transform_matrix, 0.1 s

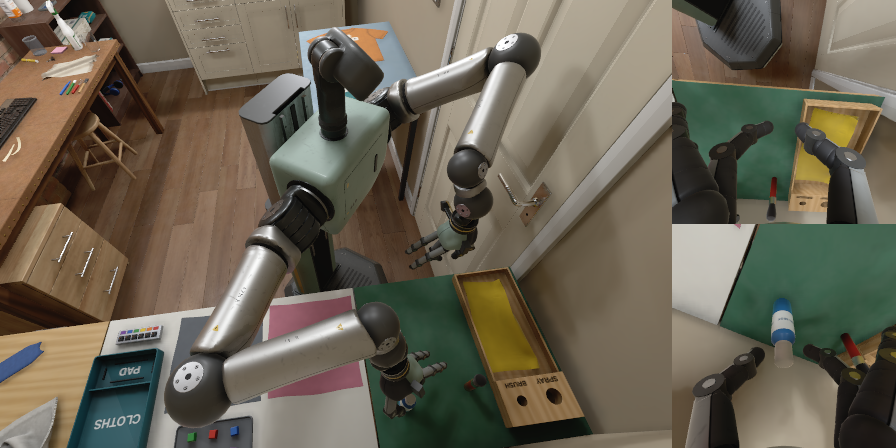R 453 -372 109, 37 -8 -92, 21 98 0, 44, tips 0 -32 145, 23 102 129, 0 30 147, -23 103 129. L 401 -14 152, 0 0 -100, 79 62 0, 24, tips 0 22 145, 23 -102 129, 0 -20 146, -23 -102 129. Base. Camera 401 -512 917, -34 47 -81, 85 52 -6
right matrix: -0.904 0.210 0.372 0.453 0.195 0.978 -0.079 -0.372 -0.380 0.001 -0.925 0.109; gripper: 0.044; thumb: 0.000 -0.032 0.145; index: 0.023 0.102 0.129; middle: 0.000 0.030 0.147; ring: -0.023 0.103 0.129
left matrix: -0.616 0.788 -0.005 0.401 0.788 0.616 0.001 -0.014 0.004 -0.003 -1.000 0.152; gripper: 0.024; thumb: 0.000 0.022 0.145; index: 0.023 -0.102 0.129; middle: 0.000 -0.020 0.146; ring: -0.023 -0.102 0.129
base: 0.000 0.000 0.000

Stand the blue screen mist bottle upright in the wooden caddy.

right matrix: -0.904 0.210 0.374 0.453 0.195 0.978 -0.078 -0.372 -0.382 0.003 -0.924 0.084; ring: -0.023 0.102 0.129
